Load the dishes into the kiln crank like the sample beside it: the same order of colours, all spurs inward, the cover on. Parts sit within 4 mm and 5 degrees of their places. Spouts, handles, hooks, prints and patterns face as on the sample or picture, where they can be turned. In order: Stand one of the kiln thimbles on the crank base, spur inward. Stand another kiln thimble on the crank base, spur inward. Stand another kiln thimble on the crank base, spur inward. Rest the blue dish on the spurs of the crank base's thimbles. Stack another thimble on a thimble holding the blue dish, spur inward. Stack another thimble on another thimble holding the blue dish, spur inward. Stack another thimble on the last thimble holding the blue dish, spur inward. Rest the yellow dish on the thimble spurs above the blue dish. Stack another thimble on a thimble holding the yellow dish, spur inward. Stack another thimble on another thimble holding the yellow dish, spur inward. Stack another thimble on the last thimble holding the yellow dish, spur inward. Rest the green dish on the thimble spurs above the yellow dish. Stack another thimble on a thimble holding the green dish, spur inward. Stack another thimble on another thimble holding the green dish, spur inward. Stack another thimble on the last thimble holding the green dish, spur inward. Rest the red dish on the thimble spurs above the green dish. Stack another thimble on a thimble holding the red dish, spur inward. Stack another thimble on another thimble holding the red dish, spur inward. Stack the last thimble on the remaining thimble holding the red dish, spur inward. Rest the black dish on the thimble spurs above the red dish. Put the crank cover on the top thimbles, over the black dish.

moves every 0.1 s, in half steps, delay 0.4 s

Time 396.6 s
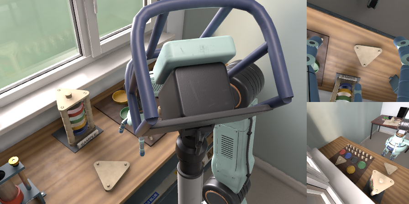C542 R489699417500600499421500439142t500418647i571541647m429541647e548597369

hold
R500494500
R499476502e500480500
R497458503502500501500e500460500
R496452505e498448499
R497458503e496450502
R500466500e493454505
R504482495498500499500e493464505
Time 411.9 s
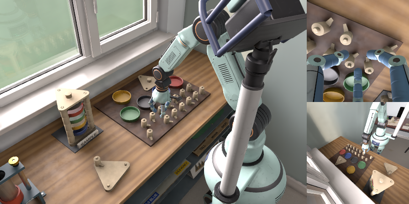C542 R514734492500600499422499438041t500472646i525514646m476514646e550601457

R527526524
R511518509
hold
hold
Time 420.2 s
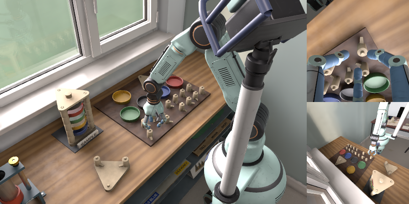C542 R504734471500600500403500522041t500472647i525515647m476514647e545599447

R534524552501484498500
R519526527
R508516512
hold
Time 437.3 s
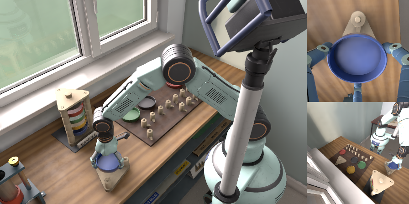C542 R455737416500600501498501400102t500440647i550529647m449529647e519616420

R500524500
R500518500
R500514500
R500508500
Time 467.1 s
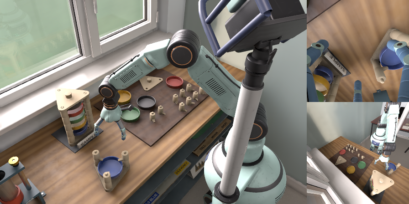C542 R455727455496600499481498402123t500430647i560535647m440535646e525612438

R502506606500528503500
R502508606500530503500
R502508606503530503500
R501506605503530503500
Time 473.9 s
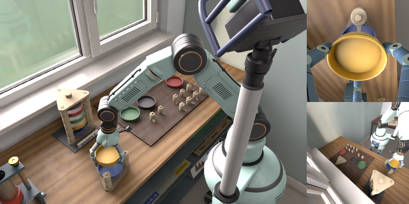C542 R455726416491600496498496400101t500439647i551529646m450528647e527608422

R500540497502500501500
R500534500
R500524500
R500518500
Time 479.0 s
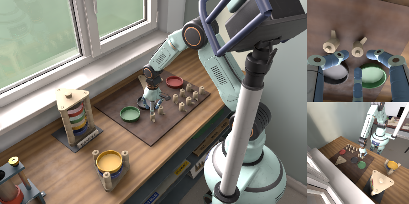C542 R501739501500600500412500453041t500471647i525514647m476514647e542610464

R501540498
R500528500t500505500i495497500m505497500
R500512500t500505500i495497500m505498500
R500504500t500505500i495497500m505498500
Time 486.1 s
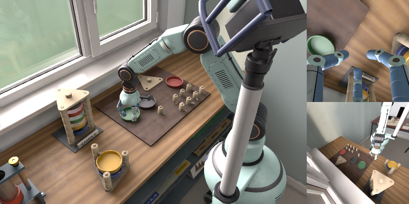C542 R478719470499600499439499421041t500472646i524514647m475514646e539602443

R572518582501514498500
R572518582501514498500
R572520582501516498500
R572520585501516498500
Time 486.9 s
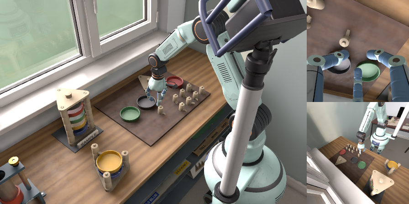C542 R509728507500600499422499437041t500472646i524514647m475514646e550603461

R564526575501512498500
R560532568501512498500
R543534548
R523530525
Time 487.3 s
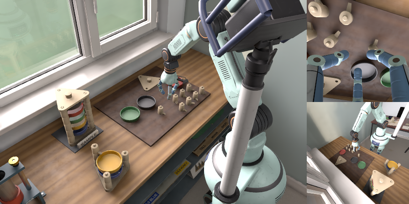C542 R525732525500600499415499447041t500472646i524514647m475514646e556607472

R508518509
hold
hold
hold
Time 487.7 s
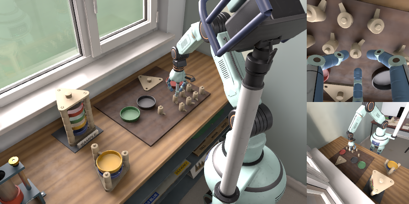C542 R536738537500600499412499453041t500472646i524514647m475514646e560614482

R496514502
R493528502
R494538500503500500500
R497540500t500504500i496497500m504498500
R498536499
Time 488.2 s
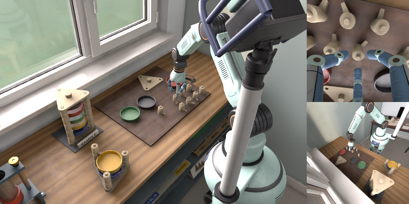C542 R537740538500600499412500453041t500472646i524514647m475514646e560615483

R499524502i496498500m504498500
R500514500t500504500i495498500m504498500
Ri495498500m504498500
Rt500504501i495497500m504498500
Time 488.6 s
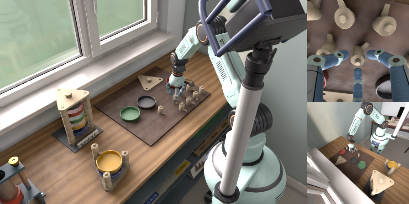C542 R535747539500600500412500453041t500472646i524514647m476514646e558620486

Rt500501501i500499500m501499500
Rt500507497i489494495m510494495
Rt500516491i479488486m521488487
Rt500523487i471483479m528484480
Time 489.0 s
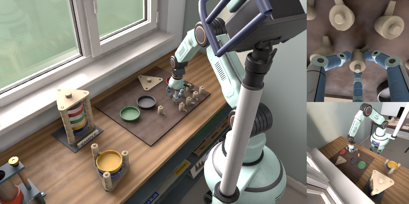C542 R535751539500600500412500453030t500477646i519511647m480512646e557622488

Rt500521488i472484481m527484482
R500496500t500521489i473484482
R500478500
R500456500
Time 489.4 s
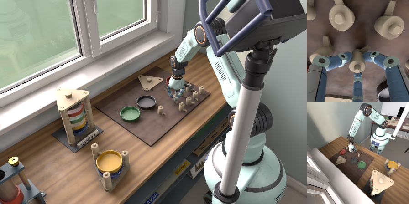C542 R535751539500600501412500453024t500479646i516510646m483510646e557622488

R497434495500502500500
R490420484500506500500
R478422459500516500500
R463434436498526499500
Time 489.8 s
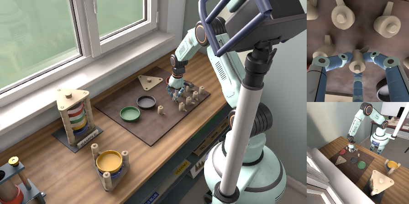C542 R535749539500600501412500453023t500480645i516510646m483510645e558621487

R454452422497532500500
R449466413499534502500
R447474408500534500500
R449478407498532499500
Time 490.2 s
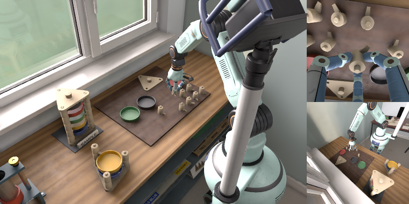C542 R532732532500600501408500461023t500480645i516510646m483510645e560610478

R446480404497534500500
R446480407499534502500
R447480408499534502500
R447480408499532502500
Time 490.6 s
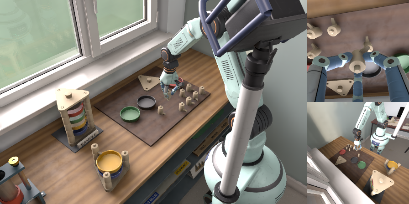C542 R522725516500600501402501482023t500480645i516510646m483510645e557601465

R444480406497534500500
R446480404497534500500
R446480404499534502500
R446480407499534502500
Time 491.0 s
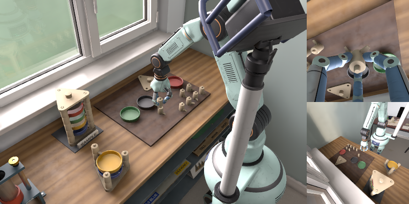C542 R509720492501600501401501511023t500480645i516510646m483510645e555596453

R446482407497534500500
R444482406497534500500
R446484407499534502500
R447486406499534502500
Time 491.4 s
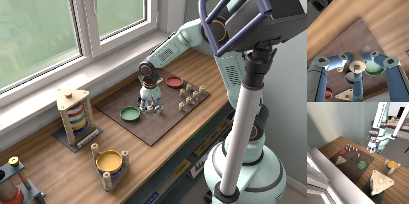C542 R497716472501600501407501536023t500480645i516510646m483510645e553594443

R444488406497534503500
R446494407496532502500
R449502410497530500500
R455512423499524502500
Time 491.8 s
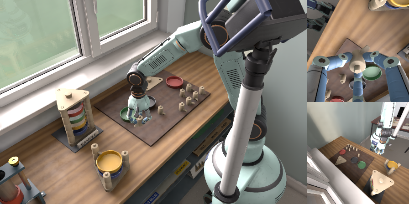C542 R487712453501600500417501556023t500480645i516510646m483510645e550593435

R470522449499514502500
R484528473
R495520490
hold
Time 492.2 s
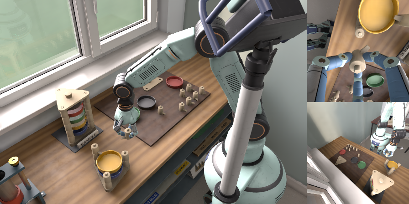C542 R474711431501600500435501576023t500480645i516510646m483510645e544596428

hold
hold
R502516501
R503532500i474483482m526485483
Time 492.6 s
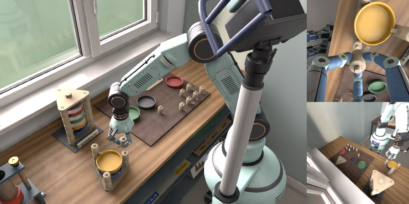C542 R471716425501600499438501579023t500480645i516510646m483510645e538599425

R503540500
R503538500500498500500
R500530500
R500522500
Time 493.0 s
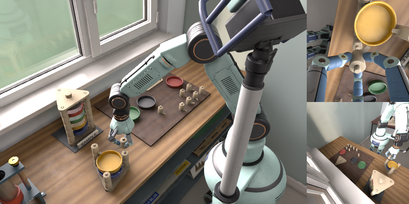C542 R471718426501600499438501579023t500480645i516510646m483510645e538599425

R500518500
R500516500
R500510500
hold
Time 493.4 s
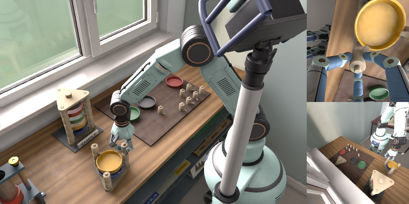C542 R472726425501600499438501578023t500480645i516509646m483510645e534602426

hold
Rt500511495i486491492m513491493
R500504500t500499500i499500500m501500500
R500502500t500498500i502501500m498501500
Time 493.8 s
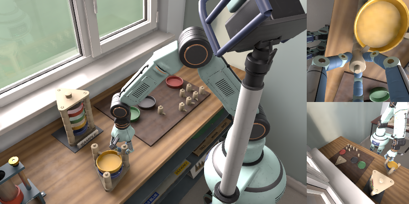C542 R472728425501600499438501578023t500480645i516509646m483510645e532604426

R500498500t500496500i503502500m497502500
R500480500t500494500i506504500m495503500
R502458501t500494500i507504500m494503500
R509446511t500497501i505503501m496502501
R520450526500496500500i502501500
R539466550498490499500
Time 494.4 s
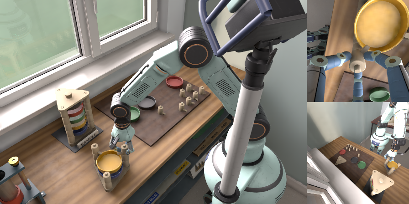C542 R472728426501600499438501578030t500476646i519511646m481512646e532604426

R554482572501482498500
R563498582501478498500
R566510588500476500500
R565516587501476498500
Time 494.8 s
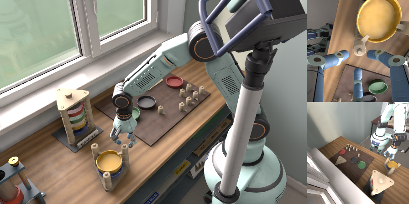C542 R475717429500600499436501576041t500472647i525514647m476514646e539599426

R566516588501476498500
R568516586501476498500
R568516586503476500500
R568516586503476500500
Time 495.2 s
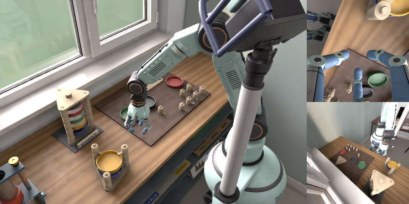C542 R489718448500600498424501565041t500472647i524514646m476514647e547594433

R568518586501476498500
R566518588501476498500
R566516588501476498500
R568516589503474500500
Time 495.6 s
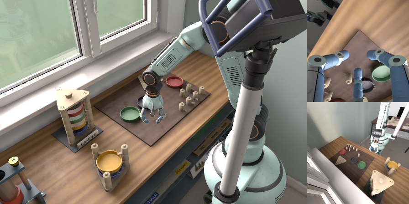C542 R504721466500600499413501550041t500472647i524514646m476514647e553593440

R566518588503476500500
R568518586501476498500
R566518588501476498500
R566518588501476498500
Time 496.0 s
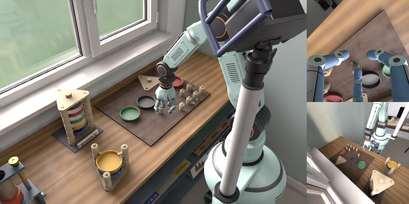C542 R518725486500600499406501533041t500472647i524514646m476514647e557594449

R565518587501476498500
R565518587501476498500
R566520585503476500500
R562524581503478500500
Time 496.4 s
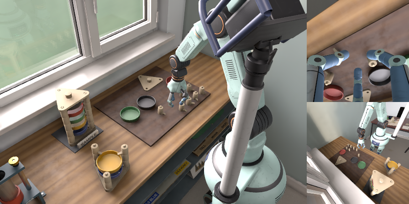C542 R533729505500600499401500515041t500472647i524514646m476514647e561597459

R554530572501482498500
R539534550501490498500
R522532527
R506518511
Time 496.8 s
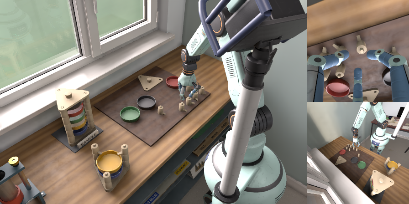C542 R548733523499600499400499496041t500472647i524514646m476514647e566602471

hold
R500500500
hold
R500502500
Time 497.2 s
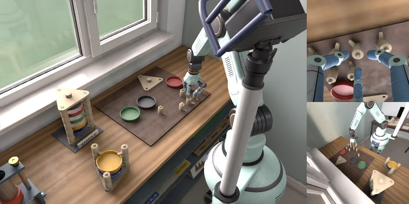C542 R555739533500600499401500490041t500472647i524514646m476514647e569609481

R497514500500496500500
R497528500500494500500
R497540500500496500500
R497546500501496498500t500505500i497498500m504497500
R500538500
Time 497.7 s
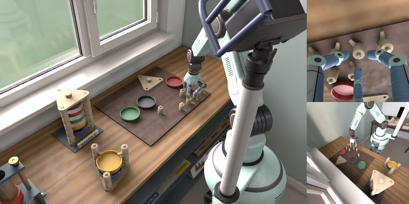C542 R555740533500600500400500490041t500472647i524514646m476514647e569609481

R500528500t500505500i497498500m504497500
R500514500t500505500i496498500m504498500
Rt500505500m504498500
Rt500505500i496498500m504498500
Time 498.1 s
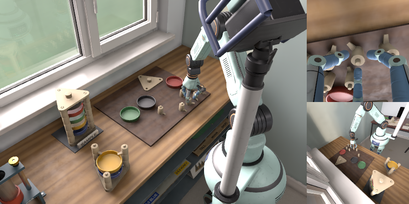C542 R555748533501600500401500486039t500473647i524514646m476514647e567614485

Rt500499500i496498500m500500499
Rt500508496i490494495m511493494
Rt500517491i480488488m522487487
Rt500519491i480488488m523487487
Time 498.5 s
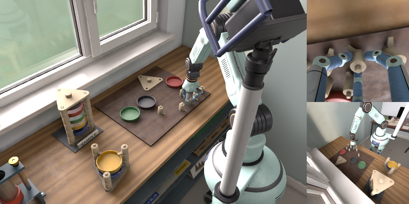C542 R555751533501600500401501486029t500479647i520512646m481511647e567616487

Rt500517492i482489489m520489489
R500496500
R500478500
R500458500i481489489
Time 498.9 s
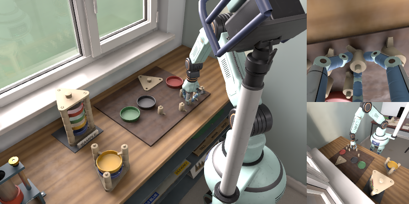C542 R555751533501600500401501486025t500480646i518511646m482510646e567616487

R497434495500498500500
R489420485500494500500t500517491i480488488m521488488
R472424462500484500500t500519490i477487486m524486486
R457434440500474500500t500522488i475485483m526485483
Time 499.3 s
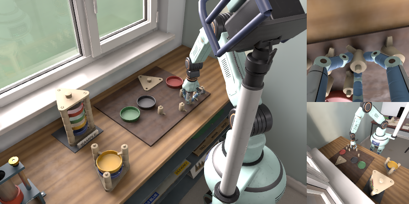C542 R555750533501600500401501486024t500481646i518510646m483510646e567615486

R446452425500468500500i474484482m527484482
R441468419497468500500t500522488
R438476416497468500500
R435478413500466500500
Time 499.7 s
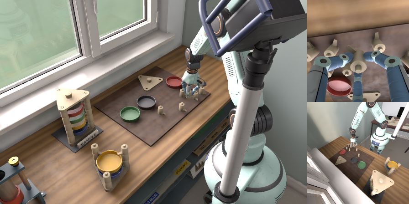C542 R553736531500600501402501482024t500481646i518510646m483510646e568605476

R435480413500466500500
R435482413499468502500
R435482413499468502500
R437482415497466500500
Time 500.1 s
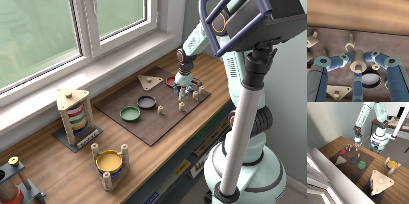C542 R541726514501600501408501460023t500481646i518510646m483510646e565597462

R436482412497466500500
R435482411499466502500
R435480413499466502500
R435480413499468502500
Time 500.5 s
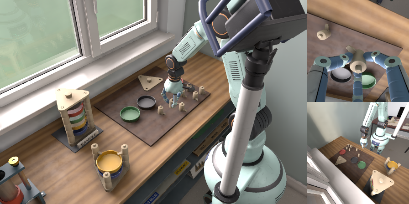C542 R525721492500600501423501436023t500481646i518510646m483510646e562592450

R434482412500468500500
R435482411498466499500
R436484412497466500500
R434484412499466502500
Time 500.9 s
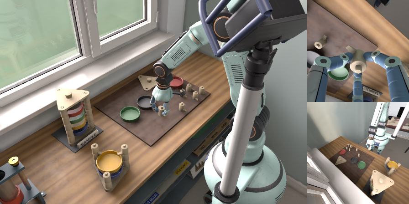C542 R513718475500600501440501420023t500481646i518510646m483510646e560590441

R432486411499466502500
R432490411499466502500
R435494411497466500500
R436496412497468500500
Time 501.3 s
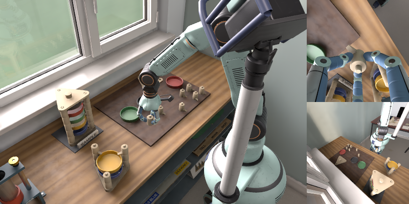C542 R497713454501600502465502406023t500481646i518510646m483510646e556590434

R436498412499468502500
R435498411500466500500
R435500413500466500500
R435504413499468502500
